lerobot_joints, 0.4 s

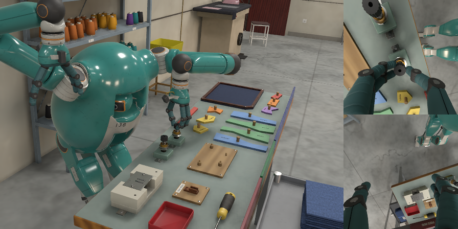R joints 79 139 -26 112 -44 106 109, 285 -419 1126, 0 0 -100, 0 100 0, 126, tips 0 -75 146, 12 74 147, -12 74 147. L joints 115 47 -63 120 -79 97 -87, 376 29 929, 0 -1 -100, -99 11 0, 19, tips 0 18 146, 12 -17 147, -12 -18 147. Torso joints 380. Base. Camera 1158 -962 1495, -58 71 -39, 76 65 6
{"right_j1.pos": 78.8, "right_j2.pos": 138.7, "right_j3.pos": -25.9, "right_j4.pos": 111.8, "right_j5.pos": -44.0, "right_j6.pos": 105.6, "right_j7.pos": 108.9, "right_grip.pos": 100, "right_thumb_x.pos": 0.0, "right_thumb_y.pos": -74.9, "right_thumb_z.pos": 145.6, "right_index_x.pos": 11.5, "right_index_y.pos": 73.6, "right_index_z.pos": 146.7, "right_middle_x.pos": -11.5, "right_middle_y.pos": 73.6, "right_middle_z.pos": 146.7, "left_j1.pos": 115.2, "left_j2.pos": 47.3, "left_j3.pos": -63.4, "left_j4.pos": 120.2, "left_j5.pos": -79.4, "left_j6.pos": 96.9, "left_j7.pos": -86.9, "left_grip.pos": 15, "left_thumb_x.pos": 0.0, "left_thumb_y.pos": 18.2, "left_thumb_z.pos": 145.8, "left_index_x.pos": 11.5, "left_index_y.pos": -17.3, "left_index_z.pos": 147.1, "left_middle_x.pos": -11.5, "left_middle_y.pos": -17.7, "left_middle_z.pos": 146.6, "t1.pos": 379.8, "forward.pos": 0.0, "left.pos": 0.0, "turn_left.pos": 0.0}

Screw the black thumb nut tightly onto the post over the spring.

{"right_j1.pos": 78.8, "right_j2.pos": 138.7, "right_j3.pos": -25.9, "right_j4.pos": 111.8, "right_j5.pos": -44.0, "right_j6.pos": 105.6, "right_j7.pos": 108.9, "right_grip.pos": 100, "right_thumb_x.pos": 0.0, "right_thumb_y.pos": -74.9, "right_thumb_z.pos": 145.6, "right_index_x.pos": 11.5, "right_index_y.pos": 73.6, "right_index_z.pos": 146.8, "right_middle_x.pos": -11.5, "right_middle_y.pos": 73.6, "right_middle_z.pos": 146.7, "left_j1.pos": 115.1, "left_j2.pos": 47.3, "left_j3.pos": -63.3, "left_j4.pos": 120.2, "left_j5.pos": -79.4, "left_j6.pos": 97.0, "left_j7.pos": -88.4, "left_grip.pos": 1, "left_thumb_x.pos": 0.0, "left_thumb_y.pos": 6.6, "left_thumb_z.pos": 141.0, "left_index_x.pos": 11.5, "left_index_y.pos": -7.0, "left_index_z.pos": 143.5, "left_middle_x.pos": -11.5, "left_middle_y.pos": -9.3, "left_middle_z.pos": 143.5, "t1.pos": 379.8, "forward.pos": -0.1, "left.pos": 0.1, "turn_left.pos": 0.0}
